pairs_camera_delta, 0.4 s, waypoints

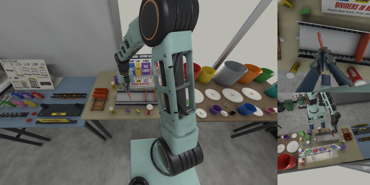R -89 -15 728, 1 62 78, 91 -32 25, 2. Base. Camera 1476, 0 -62 -78

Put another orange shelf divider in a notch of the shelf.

position x=+89 y=-3 z=+13 rotation rx=+0.2 ry=+14.9 rz=+18.4 grip=-2
